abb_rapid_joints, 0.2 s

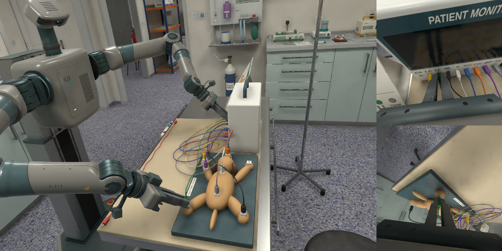R joints 90 66 -112 104 94 -23 -13, 665 -316 81, 51 50 -70, -71 71 -1, 11. L joints 99 48 -126 109 33 -50 -87, 728 299 73, 70 0 -72, 0 -100 0, 11. Torso joints 684. Base. Camera 899 -872 641, -29 85 -44, 96 27 -10
T_ROB_R: MoveAbsJ [90.3,66.1,-112.4,104.4,94.0,-23.3,-13.3], vmax, fine, tool0;
T_ROB_R: g_MoveTo 10.8;
T_ROB_L: MoveAbsJ [98.7,47.5,-125.8,109.3,32.6,-49.9,-86.8], vmax, fine, tool0;
T_ROB_L: g_MoveTo 10.8;
Set_torso [684.5];
Set_base [0.0,0.0,0.0];

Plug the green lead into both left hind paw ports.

T_ROB_R: MoveAbsJ [90.1,65.1,-113.5,103.4,94.3,-23.3,-13.3], vmax, fine, tool0;
T_ROB_R: g_MoveTo 0.0;
T_ROB_L: MoveAbsJ [98.3,47.1,-125.4,108.0,31.9,-49.4,-86.6], vmax, fine, tool0;
T_ROB_L: g_MoveTo 0.0;
Set_torso [683.3];
